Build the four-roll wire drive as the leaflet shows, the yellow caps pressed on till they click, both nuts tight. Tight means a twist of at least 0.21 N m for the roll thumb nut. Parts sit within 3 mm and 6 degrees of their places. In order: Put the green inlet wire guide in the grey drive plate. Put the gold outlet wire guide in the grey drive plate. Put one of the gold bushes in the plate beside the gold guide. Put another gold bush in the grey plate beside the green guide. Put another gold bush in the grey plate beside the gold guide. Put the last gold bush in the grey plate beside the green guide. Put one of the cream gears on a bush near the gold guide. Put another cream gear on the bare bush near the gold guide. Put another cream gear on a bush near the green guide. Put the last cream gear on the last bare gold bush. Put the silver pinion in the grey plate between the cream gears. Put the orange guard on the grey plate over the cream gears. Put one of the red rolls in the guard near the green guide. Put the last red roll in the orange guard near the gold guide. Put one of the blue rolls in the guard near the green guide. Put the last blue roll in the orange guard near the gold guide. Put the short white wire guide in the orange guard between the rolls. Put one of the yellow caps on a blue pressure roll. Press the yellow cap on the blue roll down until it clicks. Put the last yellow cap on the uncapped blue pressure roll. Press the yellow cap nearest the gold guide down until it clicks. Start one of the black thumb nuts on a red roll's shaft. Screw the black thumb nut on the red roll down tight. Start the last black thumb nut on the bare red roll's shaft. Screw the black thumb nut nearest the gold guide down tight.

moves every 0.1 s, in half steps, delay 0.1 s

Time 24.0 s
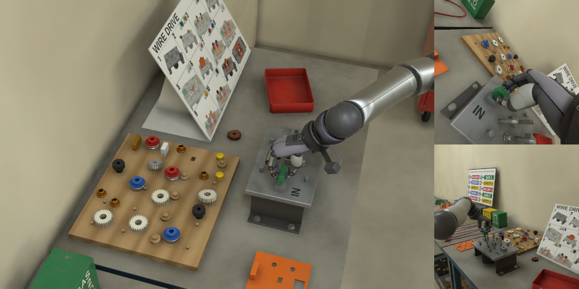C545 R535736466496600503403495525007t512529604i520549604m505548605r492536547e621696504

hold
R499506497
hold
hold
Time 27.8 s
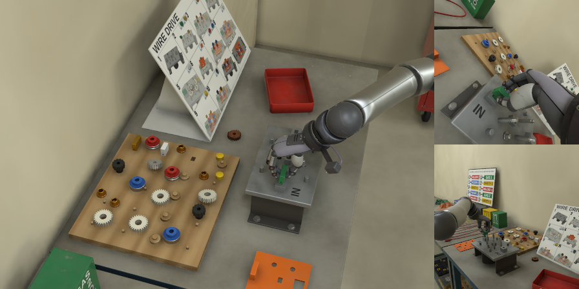C545 R536736466496600502403495525007t512529604i520549604m505548605r492536547e622696504

R501504498
R501502498t503515494
hold
R501502498
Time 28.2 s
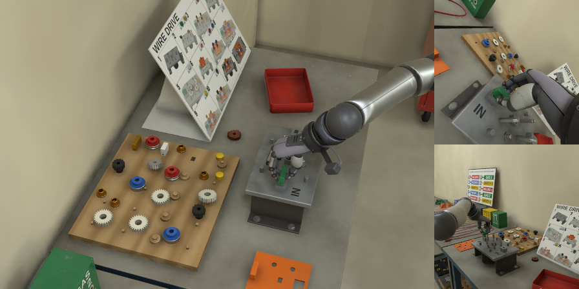C545 R536737466496600502403495525007t512529604i520549604m505548605r492536547e622696504

R501502498
R501504498
R499504497
hold
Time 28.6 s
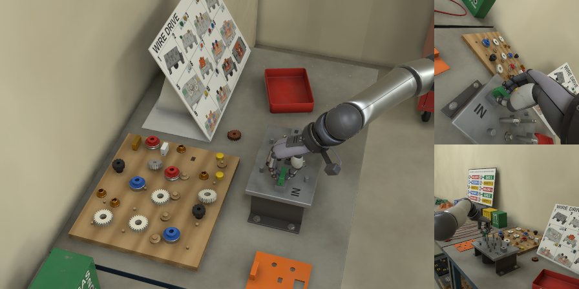C545 R536738466496600502403495525007t513529603i520549604m505549605r492536547e622697504

R501502498
R500502500
R500504500
hold
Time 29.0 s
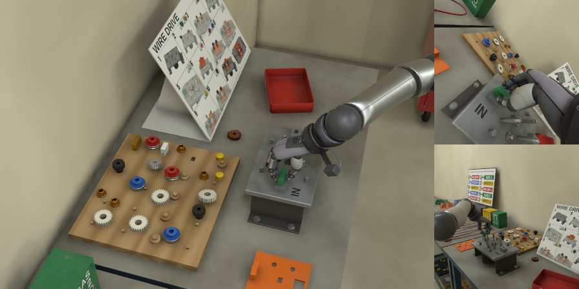C545 R535738466496600502403495525007t513529603i520549604m505549605r492536547e622697504

R499504497
hold
R501504498
hold
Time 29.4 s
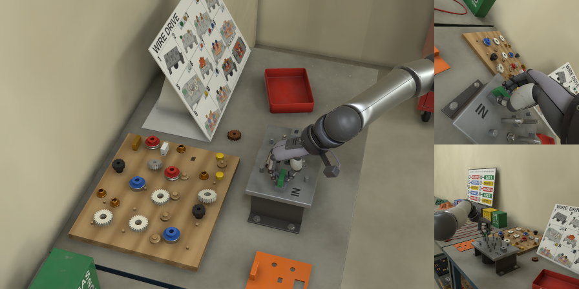C545 R535739466496600502403496525007t513529603i520549604m505549605r492536547e621697504

R501504498
Rt501514495
R501506498
hold
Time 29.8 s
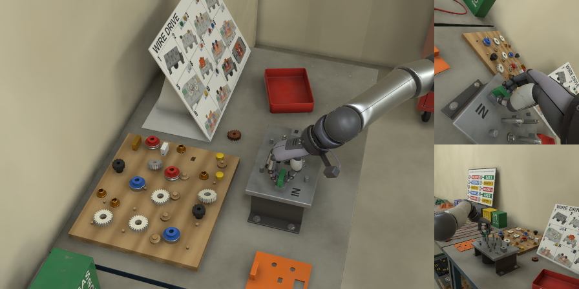C545 R535739466496600503403495525007t512529603i520549604m505549605r492536547e621697504

hold
R498504499
hold
hold
R498500499
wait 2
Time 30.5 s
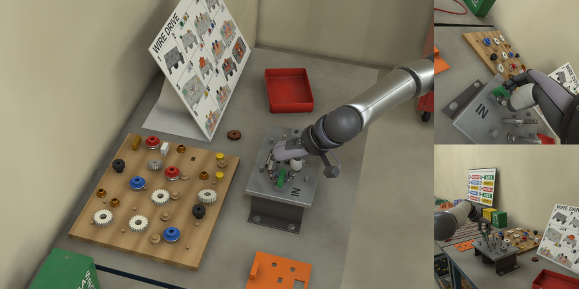C545 R535739466496600502403495525007t512529603i520549604m505549605r492536547e621697504

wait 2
Rt501513496i499494498
Rt501506498i499497499m500497499
Rt500499500i500501500m500501500
Rt500498500i500502500m500502500
Rt500498500i500503500m500503500
hold
Ri500501500
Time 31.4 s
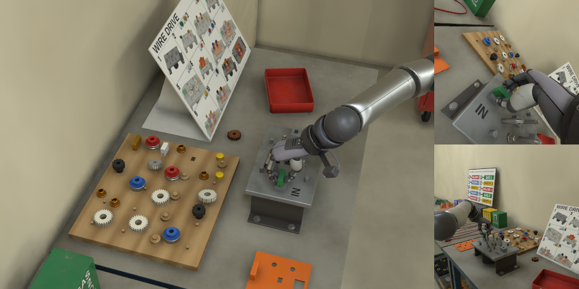C545 R535740466496600502403496525012t512527604i520551604m505551605r492536547e621697504

Ri500499500
Ri500499500
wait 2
R501478498
R498458499
R496438503t500499500i500501500m500502500r500499503
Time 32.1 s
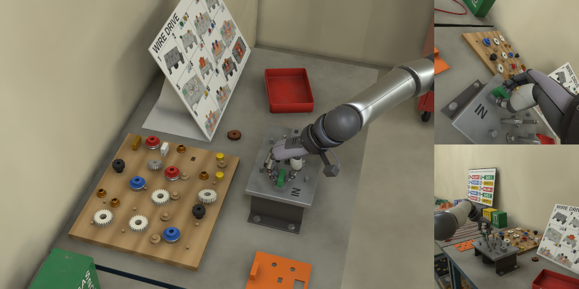C545 R535738466496600502403496525013t512526604i520552604m505552605r492536547e621696504

R491432509500502500500t500495501i500506501m500506500r500499504
R477446526500504500500t500494501m500506500r500499504
R459466546500506500500r500499505
R440486565498508499500i500503500m500502500r500499504
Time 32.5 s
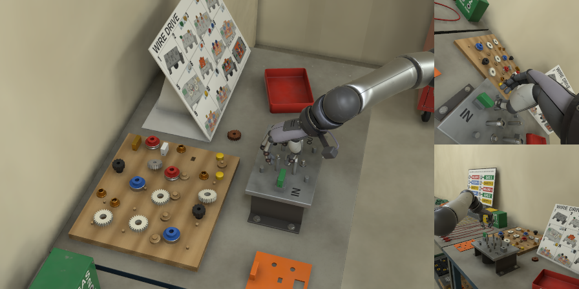C545 R533727469496600502404495527022t512522604i520557605m505557605r492535551e621693503

R427496581499510497500
R422500590499512497500r500500502
R421500591500512500500
R421500591500512500500
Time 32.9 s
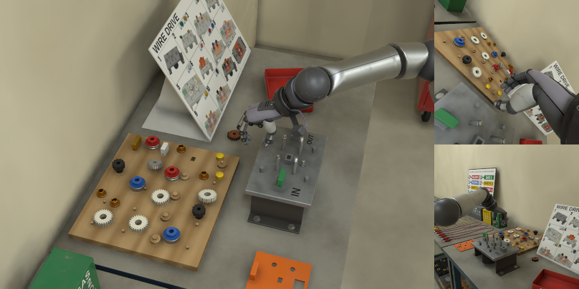C545 R520727484498600501405498533026t512520605i520559605m505558605r492534555e615687502

R418500592500512500500
R418500592500512500500
R418500592500512500500
R421500591500512500500
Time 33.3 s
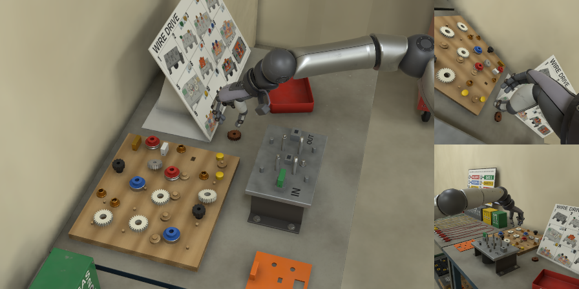C545 R506727501499600501408499539026t512520605i520559605m505558605r492534556e605681497

R423500588500512500500
R434500576500510500500
R447500560500508500500
R469500536
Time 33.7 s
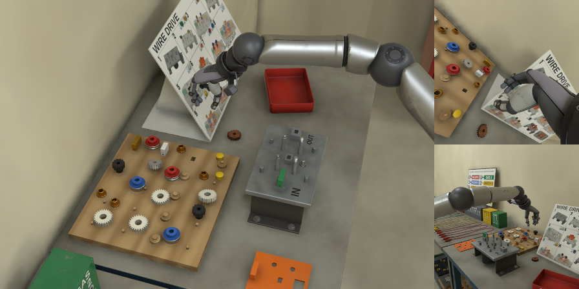C545 R493727516500600500411500545026t512520605i520559605m505558605r492534556e589682490

hold
hold
R501496498
hold
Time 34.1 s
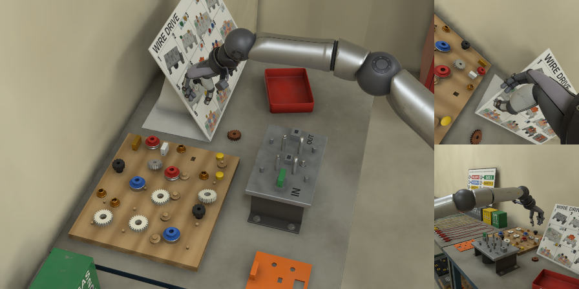C545 R490727519500600500412500547026t512520605i520559605m505558605r492534556e582684486

hold
B501499501
B505493507
B514482518
B524470531
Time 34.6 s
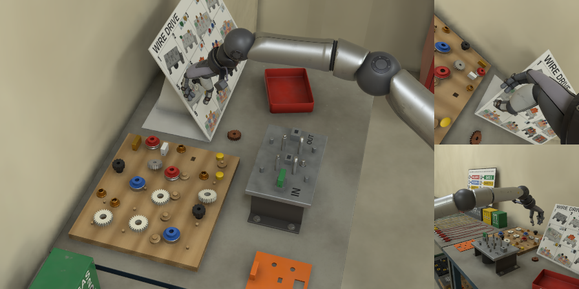C545 R489727519500600500411500546026t512520605i520559605m505558605r492534556e581684487

B531461539
B534457543
B533460541
B527467534
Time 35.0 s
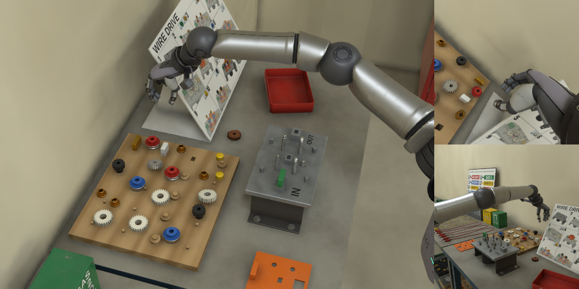C545 R469727519500600500407500538026t512520605i520559605m505558605r492534556e561684496

B518478523
B507490511
hold
hold
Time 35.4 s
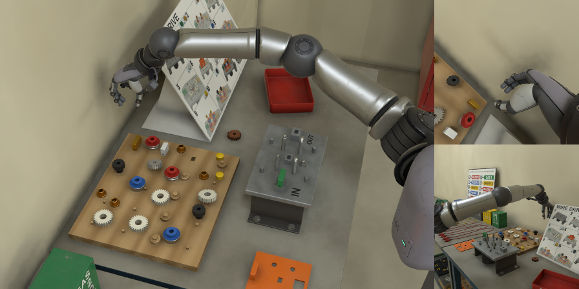C545 R448728517500600500404500529026t512520605i520559605m505558605r492534556e546684501

hold
hold
hold
hold
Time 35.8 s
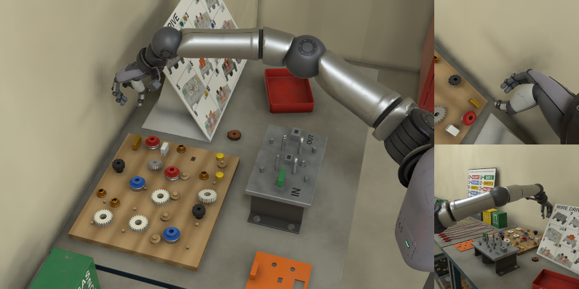C545 R449727516500600500404500530026t512520605i520559605m505558605r492534556e546684501

hold
R504516497
R501538498
R503568499
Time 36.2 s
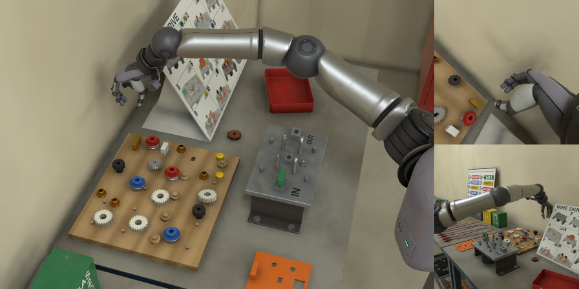C545 R449728516500600500404500529026t512520605i520559605m505558605r492534556e546684501

R504586497
R505592496
R502584496
R502566496
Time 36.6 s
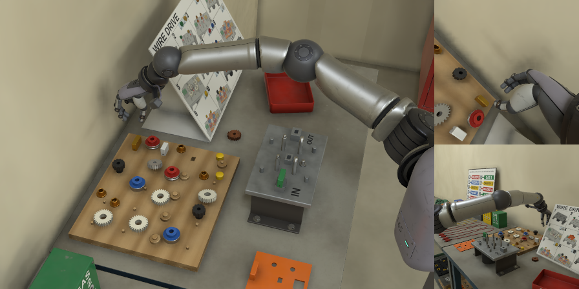C545 R450742516500600500404500529026t512520605i520559605m505558605r492534556e546689502

R502546496
R504524497
hold
hold
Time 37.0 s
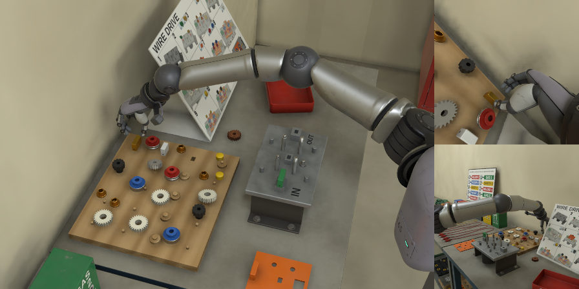C545 R450752516500600500404500529026t512520605i520559605m505558605r492534556e545692502

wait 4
R504496497
hold
hold
R501496498
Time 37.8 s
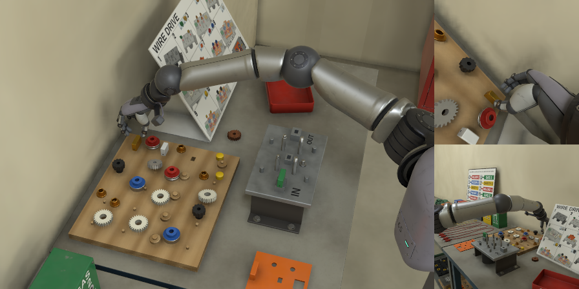C545 R450752516500600500404500530026t512520605i520559605m505558605r492534556e546692502

hold
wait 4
R501516498t501503500i500499500m500499500
R500534500t501509498i500497499m500497499r500500499
R500546500t501503500i500499500m500499500r499500500
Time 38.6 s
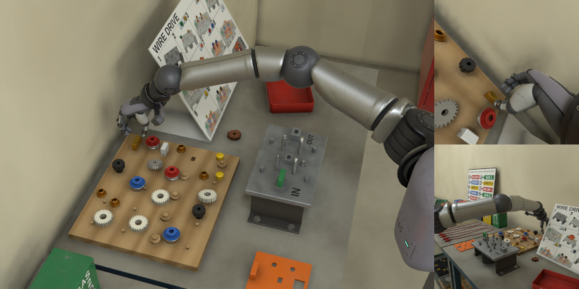C545 R450752516500600500404500529026t512520605i520559605m505558605r492534556e545692502

R500540500t501508498i500496499m500496499r500500499
R503524499t500499500i500501500m500500501r500500501
Rt500506498i500497499m500497499r500500499
Rt499495501i500500501m500500501r500500501
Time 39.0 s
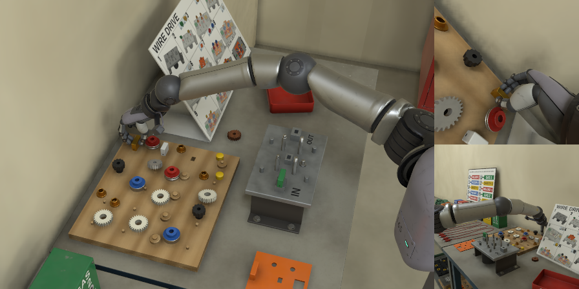C545 R450760516500600500404500529015t513527603i520556604m505555605r492534555e544696501

Rt499500501i500498501m500497500
R501498498t500500502i500495501m500496501
Rt500503501i500495500m500495500
Rt500504500i500494500m500495500
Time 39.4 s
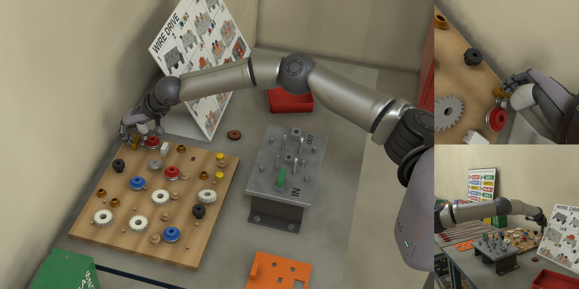C545 R450760516500600500404500530015t513526604i520554606m505553605r492534556e544696501

Rt500504499i500498499m500498499r500500499
Rt501510497i499496499m500496498r500500498
Rt502516494i499493497m500493496r500500497
Rt502517493
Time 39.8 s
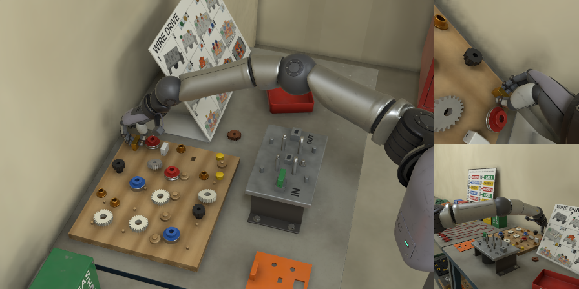C545 R450760516500600500404500530010t513528605i520550605m505550605r492534555e544696501

Rt501516494i499492497m499492497r500500498
Ri498492497r500500498
Rr500500498
Rr500500498
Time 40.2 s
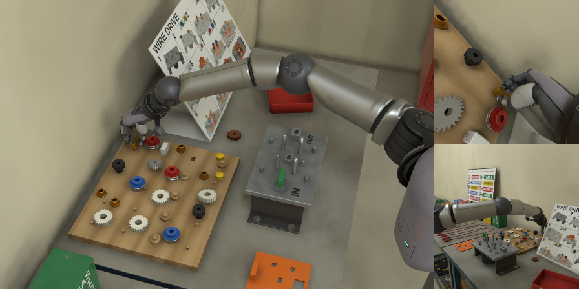C545 R450760516500600500404500529007t513530604i520550605m505550605r492534552e544696501

hold
Rm500492496r500500498
R503494499
R503474499
R504450497r500501498e510484510
